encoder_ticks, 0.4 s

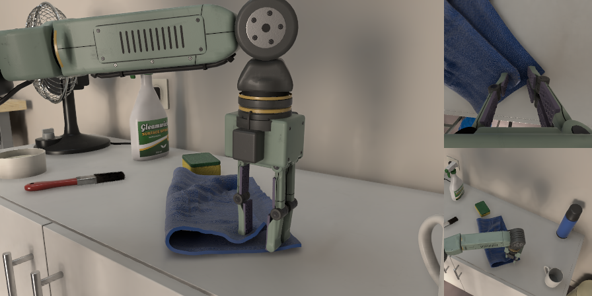R joints 70 98 93 41 86 95 -63, 230 -693 26, 6 1 -100, -75 -66 -5, 36. Torso joints 580. Camera -233 -536 236, 95 -22 -21, -23 -97 -2
2847,3158,3108,2517,3026,3133,1337,36,580

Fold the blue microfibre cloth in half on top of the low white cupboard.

2812,3162,3104,2570,3022,3132,1318,0,580
